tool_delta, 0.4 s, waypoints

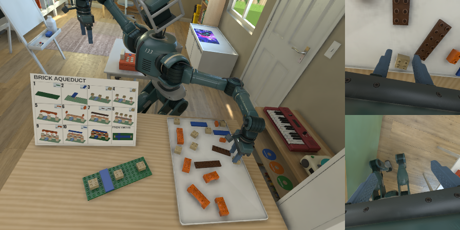R -405 452 1068, 0 100 0, -58 0 82, 110. L 405 668 525, -1 100 0, 0 0 100, 42. Base. Camera 1526, 11 66 74, 99 -17 0

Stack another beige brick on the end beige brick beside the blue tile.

R500500500 L466507509500499506500 B500500500
